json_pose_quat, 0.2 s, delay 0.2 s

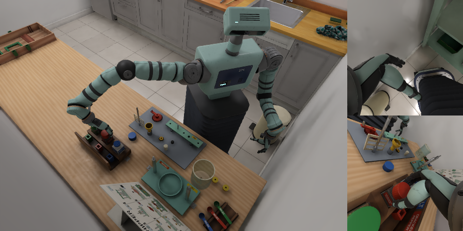R 131 -701 978, 0 -1 -100, 59 80 -1, 50, tips 13 7 105, 18 70 106, 3 70 105. L 308 153 756, -48 -43 -77, -70 -35 63, 81, tips 13 10 103, 18 -89 104, 3 -90 105. Base. Camera 813 -553 1896, -60 19 -78, 28 96 2
{"right": {"position": [0.131, -0.701, 0.978], "rotation": [0.001, 0.312, 0.950, -0.004], "gripper": 0.050, "thumb": [0.013, 0.007, 0.105], "index": [0.018, 0.070, 0.106], "middle": [0.003, 0.070, 0.105]}, "left": {"position": [0.308, 0.153, 0.756], "rotation": [0.325, 0.815, -0.468, -0.105], "gripper": 0.081, "thumb": [0.013, 0.010, 0.103], "index": [0.018, -0.089, 0.104], "middle": [0.003, -0.090, 0.105]}, "base": [0.000, 0.000, 0.000]}

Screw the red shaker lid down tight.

{"right": {"position": [0.132, -0.700, 0.978], "rotation": [-0.002, -0.114, 0.993, 0.000], "gripper": 0.051, "middle": [0.003, 0.071, 0.105]}, "left": {"position": [0.308, 0.153, 0.755], "rotation": [0.326, 0.815, -0.468, -0.105], "middle": [0.003, -0.089, 0.105]}}
